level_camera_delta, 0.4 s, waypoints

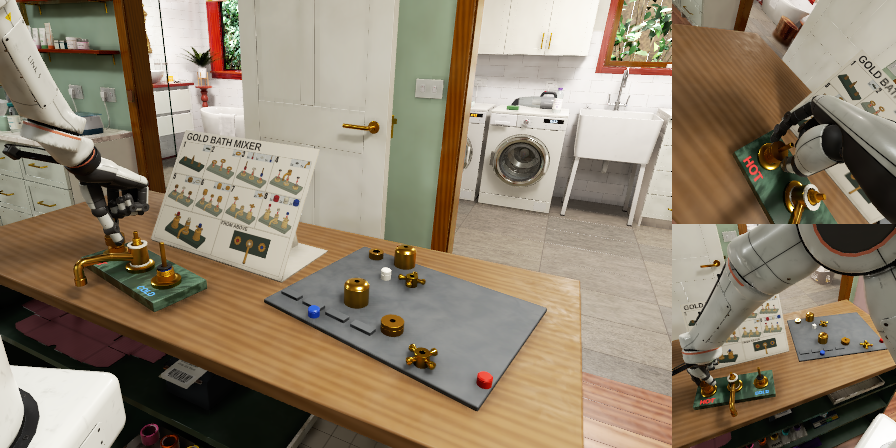R -487 386 912, 0 100 1, 17 -1 99, 3, tips 2 49 176, 43 85 178, 10 63 99, -14 59 88, -31 58 79. Base. Camera 464, 1 36 93, 100 -2 0

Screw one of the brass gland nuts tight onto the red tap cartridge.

R501500499500500500497t515507498i490489496m500500500r500500500l500500500 B500500500
